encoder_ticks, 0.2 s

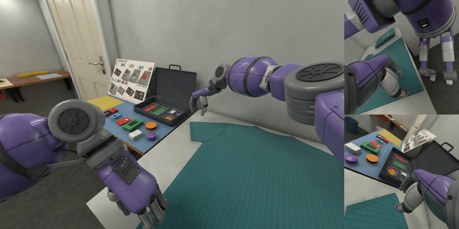R joints -40 142 55 43 135 -49 -30, 723 -337 91, 0 0 -100, 93 38 0, 40, tips 15 20 124, 21 74 126, 4 75 125, -12 75 122. L joints 110 30 -69 112 113 -85 -53, 361 -5 83, 0 0 -100, 72 70 0, 39, tips 15 -20 125, 21 -74 125, 4 -74 125, -12 -75 122. Torso joints 293. Base. Head -19 29. Camera 207 -29 401, 83 -28 -49, -32 -95 0
1594,3669,2673,2537,3582,1491,1707,40,15,20,124,21,74,126,4,75,125,-12,75,122,3297,2384,1265,3327,3333,1076,1446,39,15,-20,125,21,-74,125,4,-74,125,-12,-75,122,293,0,0,2048,1836,2380

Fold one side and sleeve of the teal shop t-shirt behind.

1565,3683,2688,2504,3593,1492,1681,40,15,20,124,21,74,126,4,75,125,-12,75,122,3288,2365,1256,3319,3333,1058,1406,40,15,-19,125,21,-74,125,4,-73,125,-12,-75,122,293,0,0,2048,1836,2380
